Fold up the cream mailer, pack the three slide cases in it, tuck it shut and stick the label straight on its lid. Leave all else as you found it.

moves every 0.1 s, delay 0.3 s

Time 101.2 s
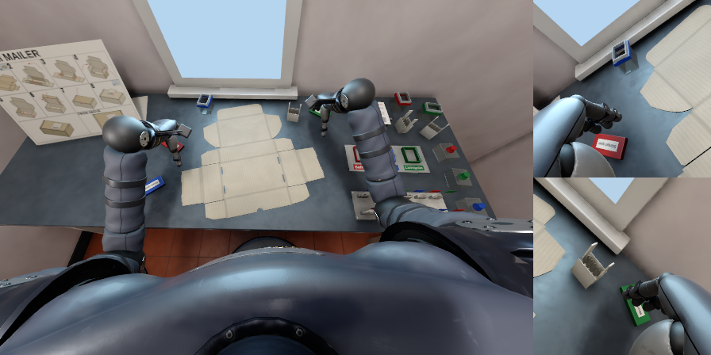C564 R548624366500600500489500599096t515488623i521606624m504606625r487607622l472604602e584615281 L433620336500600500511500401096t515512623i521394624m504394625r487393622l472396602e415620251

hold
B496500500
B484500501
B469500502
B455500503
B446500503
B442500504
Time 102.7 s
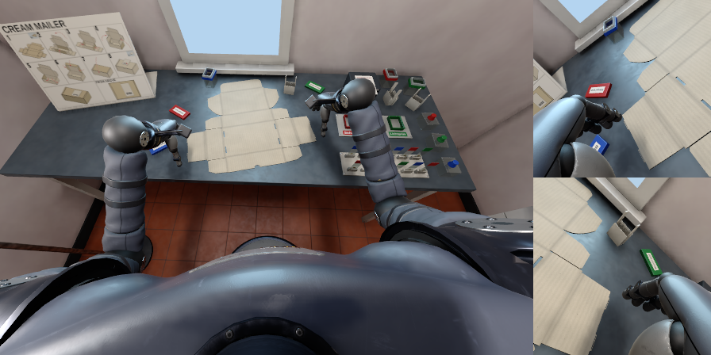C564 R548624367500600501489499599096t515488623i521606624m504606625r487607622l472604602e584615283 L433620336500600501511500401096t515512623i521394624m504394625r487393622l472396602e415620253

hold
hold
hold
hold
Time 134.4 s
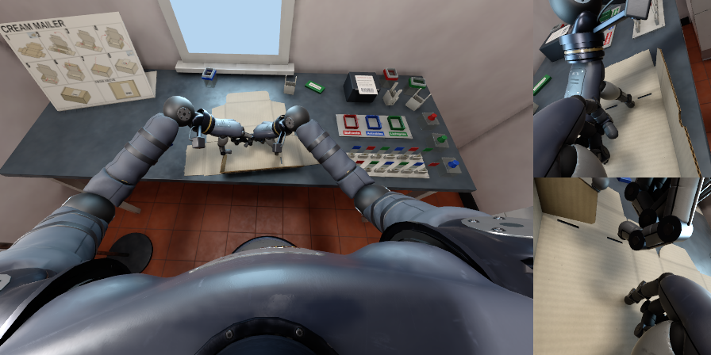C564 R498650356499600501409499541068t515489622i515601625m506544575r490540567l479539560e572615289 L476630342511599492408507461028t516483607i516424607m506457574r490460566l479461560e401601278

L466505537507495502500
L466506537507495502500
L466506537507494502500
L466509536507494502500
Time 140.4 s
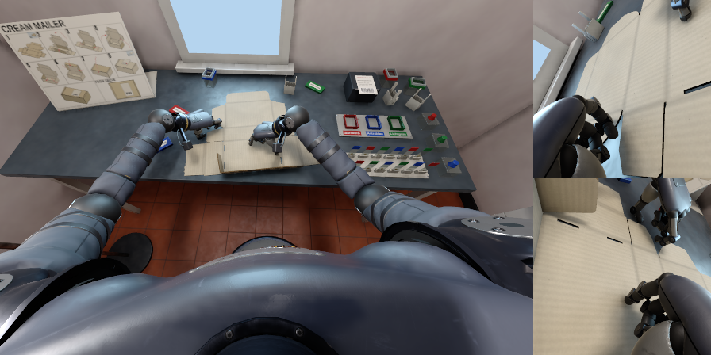C564 R498650356499600501409499541068t515489622i515601625m506544575r490540567l479539560e572615289 L443654378501597526420516443027t516482606i516424607m506457574r490460566l479461560e404602278

L503498501
L503495501
L504491501t502499500
L505488502
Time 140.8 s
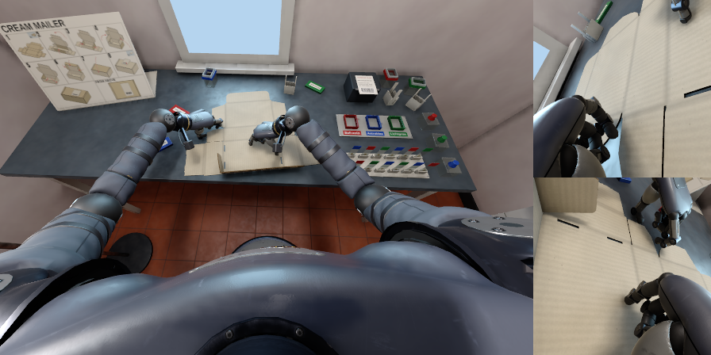C564 R498650356499600501409499541069t515489622i515601625m506544575r490540567l479539560e572615289 L444653378500597526419516443028t515483607i516424607m506457574r490460566l479461560e404602278

L507486502
L509485502t503498499
L512485503
L514485503
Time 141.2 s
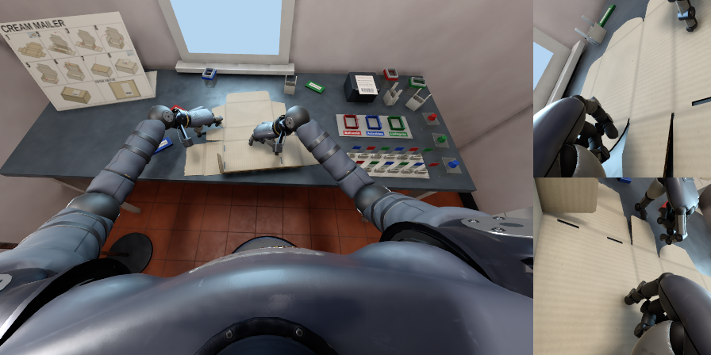C564 R498650356499600501409499541069t515489622i515601625m506544575r490540567l479539560e572615289 L445649378500597526419516443029t515484607i516424607m506457574r490460566l479461560e403601279

L516487503t504498498
L516490502t504498499
L517493502
R503516497 L516497502t503499499
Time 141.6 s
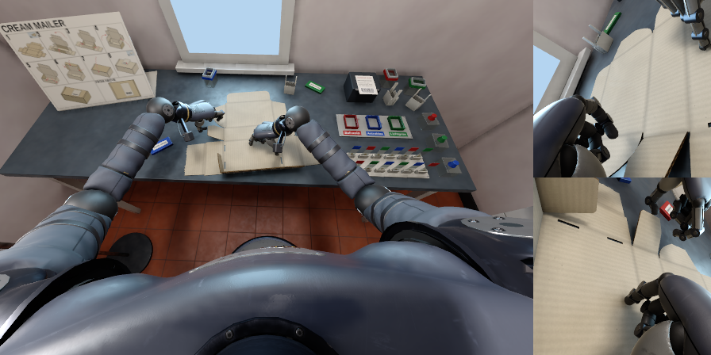C564 R498650356499600501409499541068t515489622i515601625m506544575r490540567l479539560e572615289 L449642379500597526419516443028t515483607i516424607m506457574r490460566l479461560e403600280

L515503502
L514508502t503501500
L518512503
L520514503
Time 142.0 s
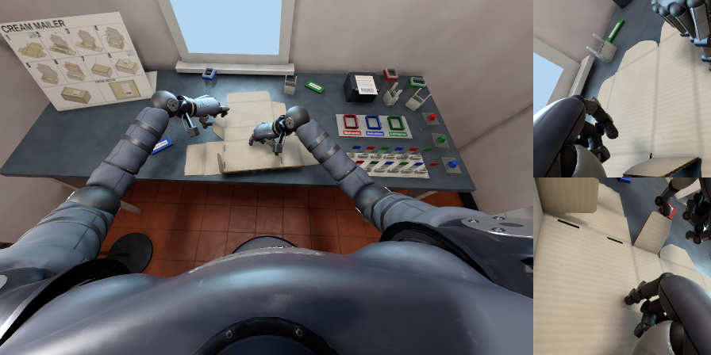C564 R498650356499600501409499541068t515489622i515601625m506544575r490540567l479539560e572615289 L454638380500596526420516443025t516480605i516424607m506457574r490460566l479461560e405600283

R503517498 L514516502t502504502
L505516502t502506502
R503518498i502490502 Lt501509503
Lt500512503
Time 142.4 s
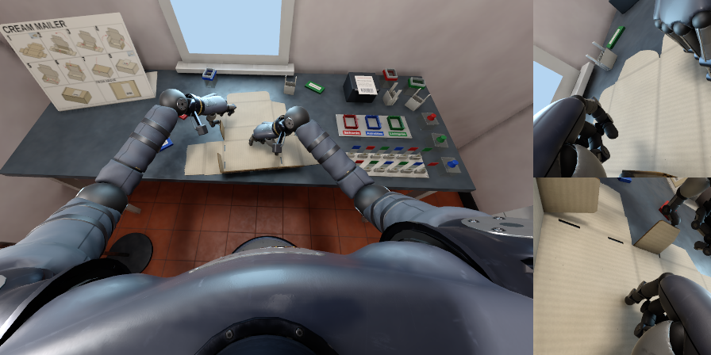C564 R498651356500600502409499541068t515489622i515601625m506544575r490540567l479539560e571615290 L461637380501596526419516443021t518476604i516424607m506457574r490460566l479461560e408600285

Lt499513503
L499516501t499514503
L508519502t499514502
Ri502490503 L518523503t499514502
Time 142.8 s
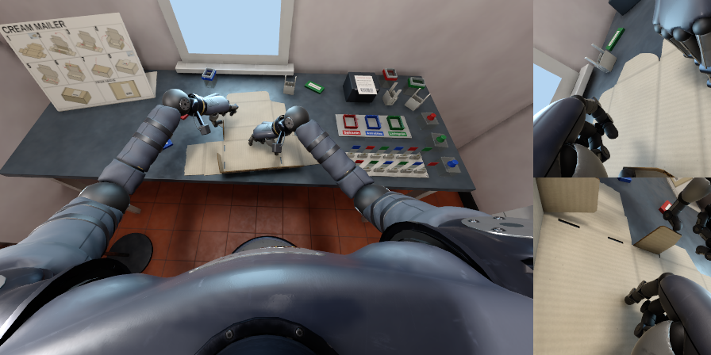C564 R498650356500600502409499541068t515489622i515601625m506544575r490540567l479539560e571615290 L462637381501596527420516443022t518477605i516424607m506457574r490460566l479461560e408600285

L522528504t500514501e514506503
L522524505t500510500
Ri502491502 L520515504t500502499
R503517496 L516517502t500500499
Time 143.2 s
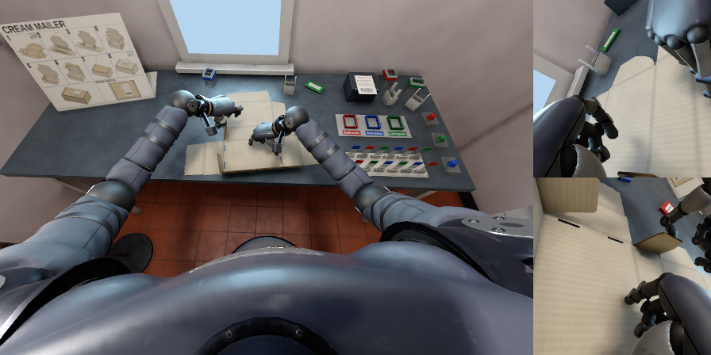C564 R498650356499600502409499541068t515489622i515601625m506544575r490540567l479539560e571615290 L467641380500597525420515442033t516488608i516424607m506457574r490460566l479461560e411601286

R502516497i501492501 L510515503t500497498
Ri501493502 L506510503t500496498
L502506502t500495497
L501500501t500496497
